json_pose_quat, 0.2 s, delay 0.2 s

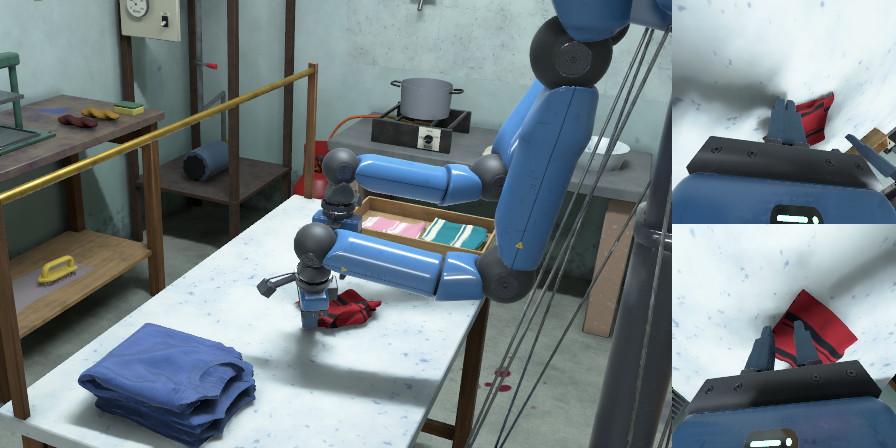R 492 62 62, -1 6 -100, -99 -14 0, 29. L 480 206 23, 19 -37 -91, 51 -75 42, 2. Base. Camera -33 1347 759, 35 -85 -39, -92 -40 5
{"right": {"position": [0.492, 0.062, 0.062], "rotation": [0.020, -0.755, 0.654, 0.024], "gripper": 0.029}, "left": {"position": [0.480, 0.206, 0.023], "rotation": [0.211, 0.936, 0.280, 0.041], "gripper": 0.002}, "base": [0.000, 0.000, 0.000]}

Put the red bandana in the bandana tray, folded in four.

{"right": {"position": [0.515, 0.075, 0.052], "rotation": [0.019, -0.831, 0.555, 0.024]}, "left": {"gripper": 0.000}}
